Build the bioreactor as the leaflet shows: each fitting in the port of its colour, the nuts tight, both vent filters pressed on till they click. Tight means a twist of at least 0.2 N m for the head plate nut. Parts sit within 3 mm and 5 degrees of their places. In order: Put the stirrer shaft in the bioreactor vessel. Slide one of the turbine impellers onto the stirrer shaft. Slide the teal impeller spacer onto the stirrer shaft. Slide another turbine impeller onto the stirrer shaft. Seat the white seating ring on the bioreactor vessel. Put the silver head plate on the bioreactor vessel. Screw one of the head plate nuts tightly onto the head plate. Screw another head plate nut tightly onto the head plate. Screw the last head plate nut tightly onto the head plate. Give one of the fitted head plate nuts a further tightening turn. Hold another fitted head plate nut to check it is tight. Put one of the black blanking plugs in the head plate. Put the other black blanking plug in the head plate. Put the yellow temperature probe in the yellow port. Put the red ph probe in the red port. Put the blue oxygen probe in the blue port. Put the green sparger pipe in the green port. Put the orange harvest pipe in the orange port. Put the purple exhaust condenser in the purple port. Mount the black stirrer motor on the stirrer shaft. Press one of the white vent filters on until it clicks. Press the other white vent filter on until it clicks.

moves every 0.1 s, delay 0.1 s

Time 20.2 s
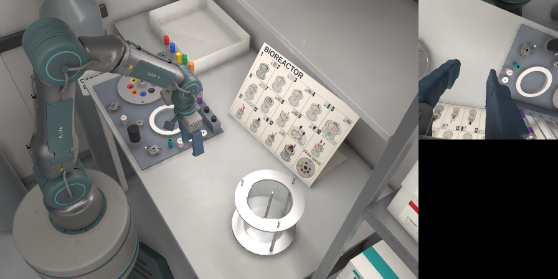C553 R480773454501600500449501586054e420645415

R450534529501515500500
R451535529501514500500
R454533527501512501500
R459529524501510501500
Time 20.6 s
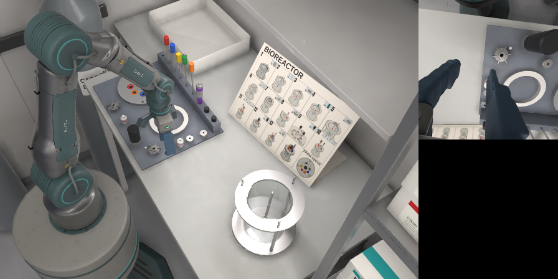C553 R460787466501600499468501595054e420646423

R470522518501506501500
R480515512
R490507506
hold
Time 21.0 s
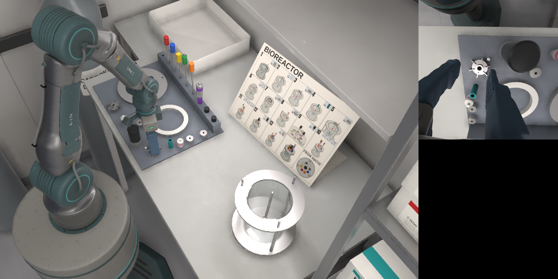C553 R449796472501600499475501597054e420649432

hold
hold
hold
hold
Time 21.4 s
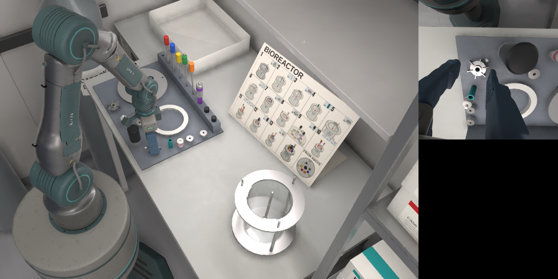C553 R449796473500600500474500597054e421649433

R501499499
R502499499
hold
hold
hold
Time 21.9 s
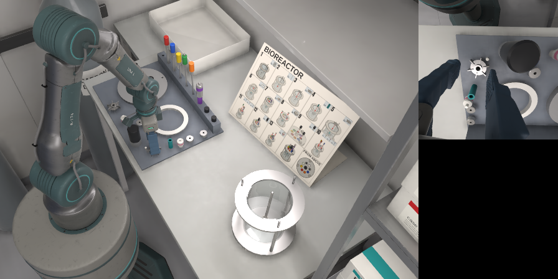C553 R449796473500600500474500597054e421650433

R498508499500501500500
R498516499
R499520499
R499516499
R499509499
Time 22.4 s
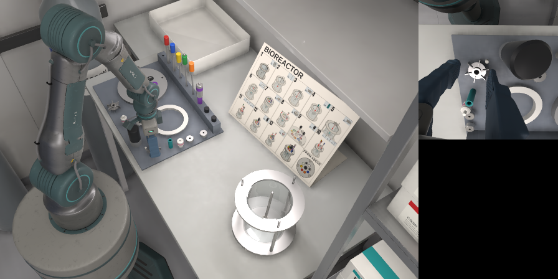C553 R449801473500600500475500597054e424652438

R499503499
hold
hold
R500499500500500500479
hold
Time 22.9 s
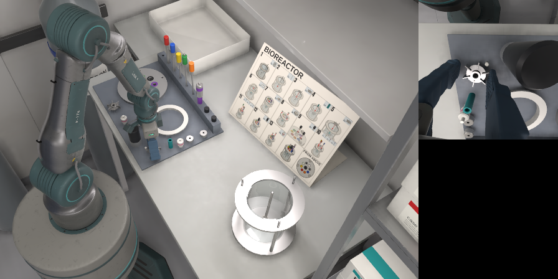C553 R449804472500600500475500597054e425653440

hold
hold
hold
hold
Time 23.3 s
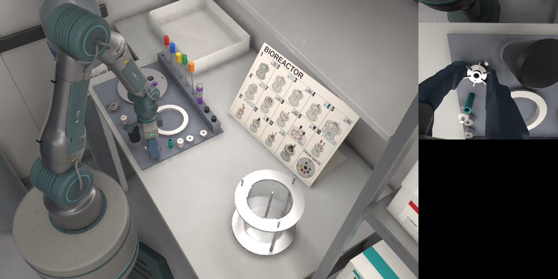C553 R449804473500600500475500597045e426653440

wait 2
R500489499
R503479497
R514469491
R527465483
R541464476500501500500
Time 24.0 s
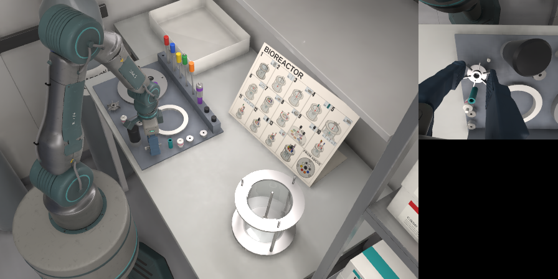C553 R451797471500600500475500597045e423650434

R549467472
R553470469
R554472469
R554471468499501499500
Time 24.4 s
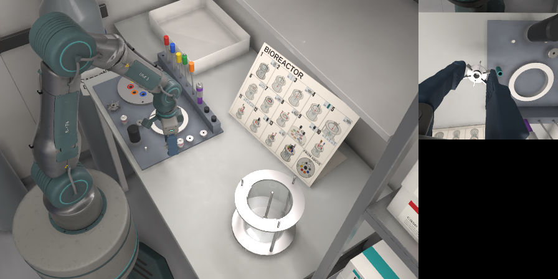C553 R469784461499600501476499597045e422647421

R554471469
R554469469499501499500
R553468470
R553466470
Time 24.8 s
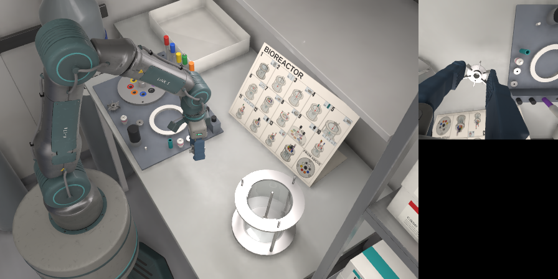C553 R491772448499600501477499597045e426647415

R552466470499501499500
R551467468
R550470465
R550474462499501500500
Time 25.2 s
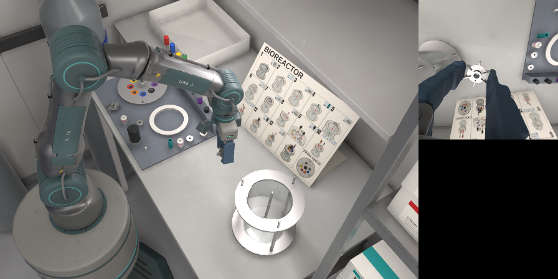C553 R512759436500600501478499598045e432648412

R549478460
R545482460
R539485463
R528489472
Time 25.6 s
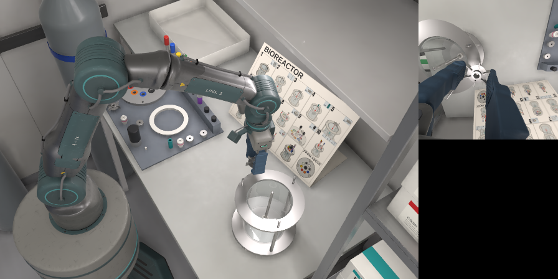C553 R532750420499600501479499598045e444653408

R518493482
R508496491
hold
hold
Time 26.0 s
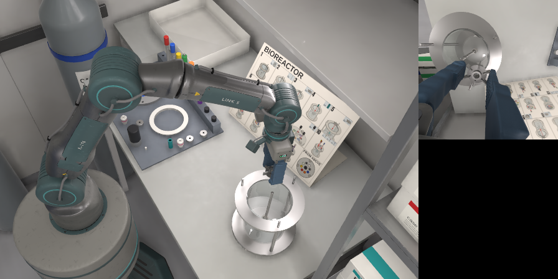C553 R541747412500600500479499598045e450656405

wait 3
R498498500
R497498500
hold
hold
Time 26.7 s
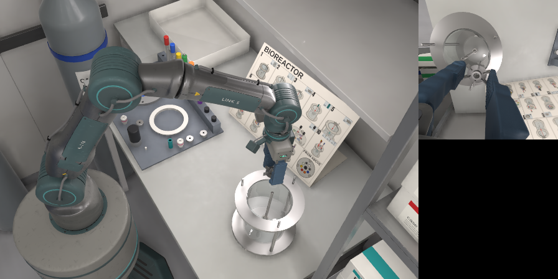C553 R541747412500600500479500598045e450656405

hold
R499502492
R499505483
R499509474499501499500
R499511472
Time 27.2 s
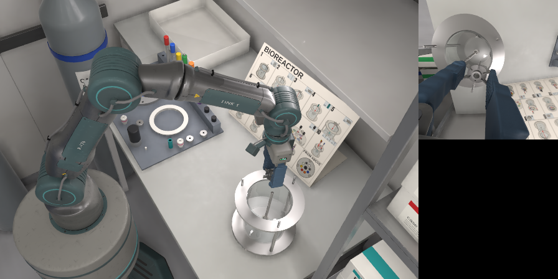C553 R541748409500600500479500598045e450656404

R498513480
R498515491
R498520499
R498527500
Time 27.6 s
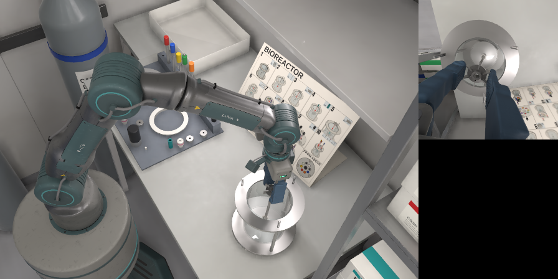C553 R541754401500600500480500598045e451656402

R498537500
R498545499
R497542500
R497534500
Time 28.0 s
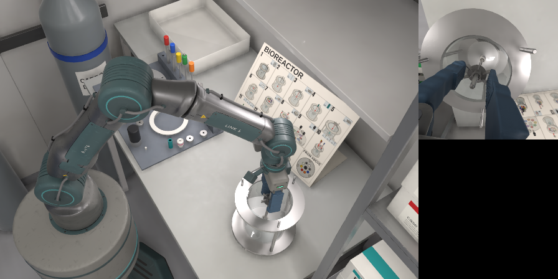C553 R540769401500600499480501598045e456660402

R497522500
R498514499
R499505499
R499501500
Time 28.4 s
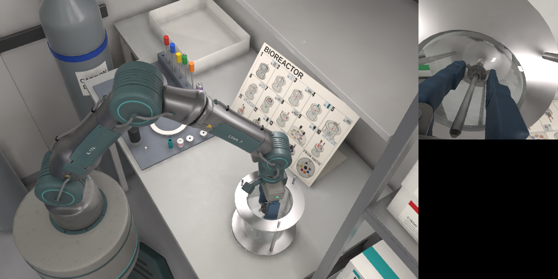C553 R540780401500600499480501598045e460662402

hold
hold
hold
R498498499500499500510
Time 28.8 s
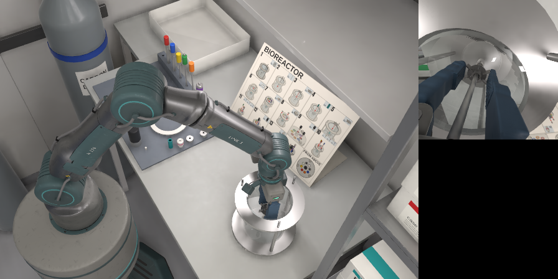C553 R540781401501600499480501598045e460663402

R498498499500499500507
hold
R499499500
R499494501
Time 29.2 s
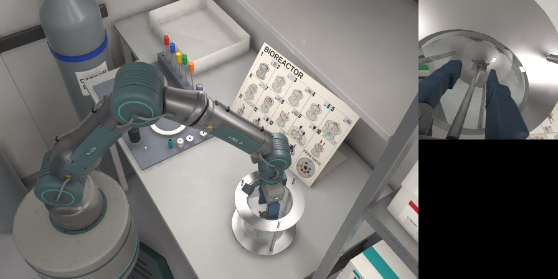C553 R540781401500600499479501598052e460663402

R499485501
R498470501
R498457500
R498448500
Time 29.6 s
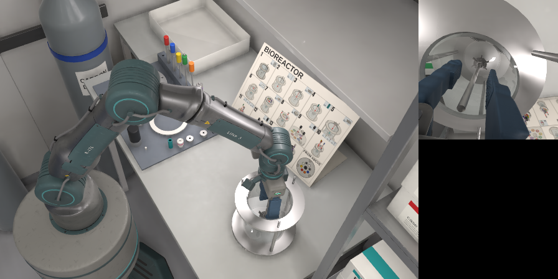C553 R540773401501600499479501598052e458661402

R499445500
R496450503
R492460508
R482473519
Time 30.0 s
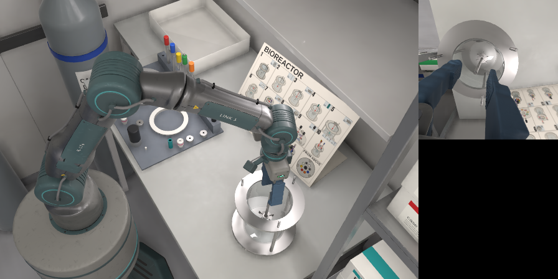C553 R539753402501600499479501598052e450656402

R470485533500501500500
R459496544
R455505548
R454513547
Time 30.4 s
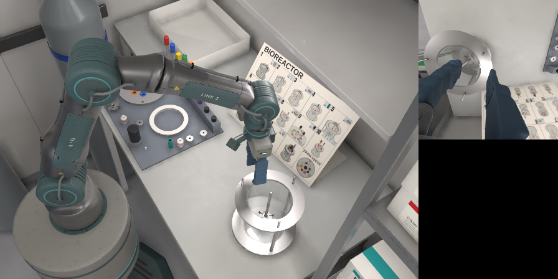C553 R527748416501600499480501598052e439651406

R453520546501500501500
R453525543
R453530541501501501500
R454533539
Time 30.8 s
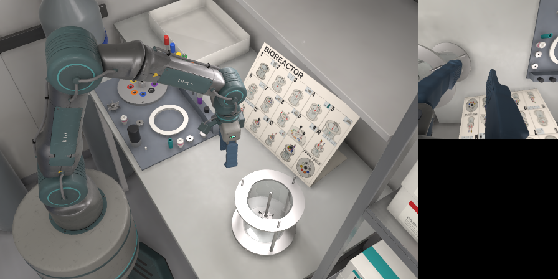C553 R509757434501600499480502598052e429647410

R453534539
R453533538
R453533539
R453533539502501500500
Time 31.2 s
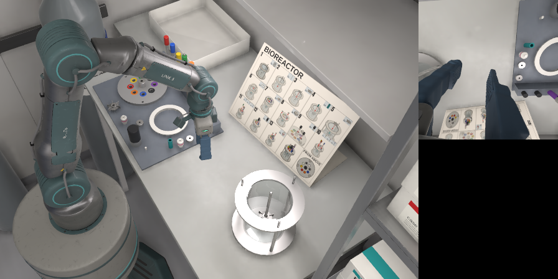C553 R491771450500600498481502598052e425646415

R453532540
R454530538
R458528535
R465523528
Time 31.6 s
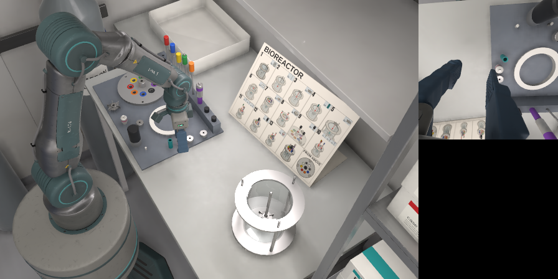C553 R473783466501600499482501598052e425648423

R475516520
R485509512
hold
hold
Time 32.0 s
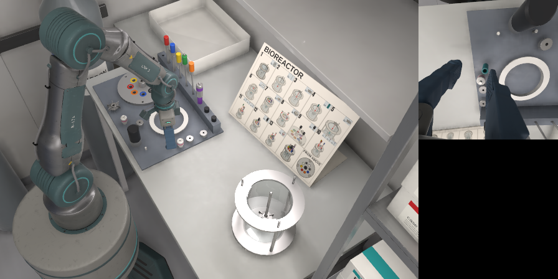C553 R464790473501600499482501598052e425650430

hold
hold
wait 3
R500499500
hold
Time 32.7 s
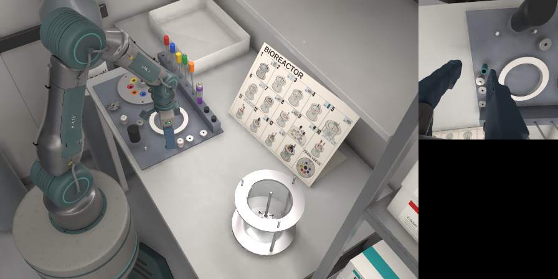C553 R464790473500600500482500598052e425650431

hold
hold
R500505499500500500473
R500512499
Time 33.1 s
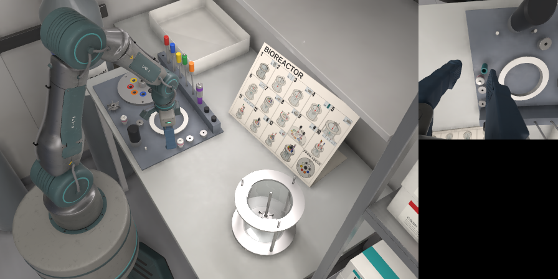C553 R465790474500600500482500598052e425650431

R499518499
R499520499
R499517499
R500512499
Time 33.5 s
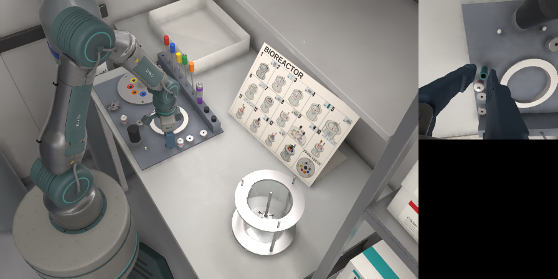C553 R465797473500600500482500598025e429652435

hold
hold
R499499500
hold
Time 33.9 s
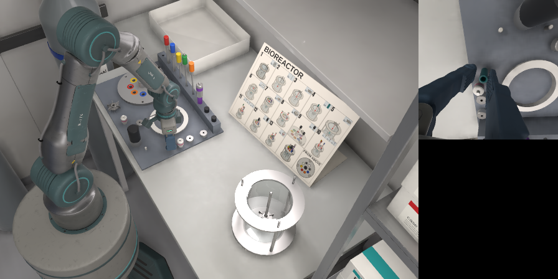C553 R465800473500600500482500598025e431654437

hold
R499499499500500500482
hold
hold
hold
